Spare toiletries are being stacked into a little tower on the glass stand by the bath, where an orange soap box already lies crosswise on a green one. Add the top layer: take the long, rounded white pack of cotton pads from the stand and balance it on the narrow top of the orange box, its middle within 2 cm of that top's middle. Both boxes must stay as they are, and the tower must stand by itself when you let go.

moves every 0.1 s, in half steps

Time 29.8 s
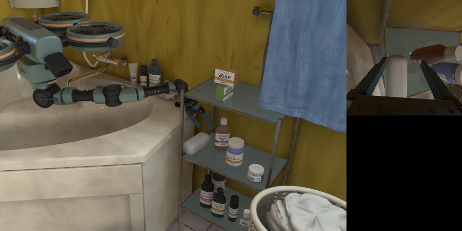C528 R543702588549587505565467432080e438650569

R488518495504502507500
R487524493504502507500
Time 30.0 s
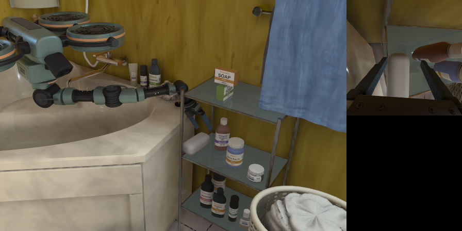C528 R541704587547588506566470431080e438651569

R490524494505500504500
R494520497506498503500
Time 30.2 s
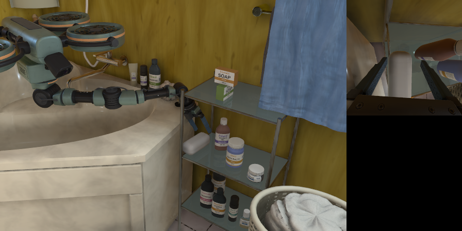C528 R540707587545589508566473430080e438653567

R498516497510500501500
R501514497510500501500
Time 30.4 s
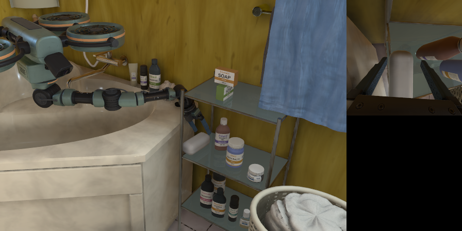C528 R540708587545589511566475429080e438654566

R501514497510500501500
R500512500510500501500
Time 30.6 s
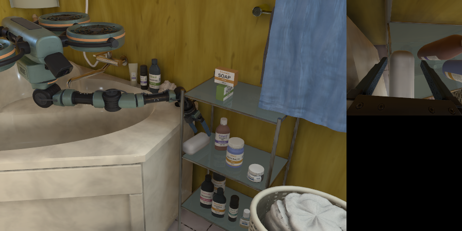C528 R540710586544588515566479428080e438655566

R502512495507502501500
R503512494504504500500
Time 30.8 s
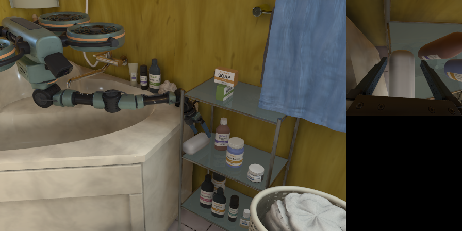C528 R541711586544588517566481427080e438656566

R505510493502506499500
R508506491498508497500
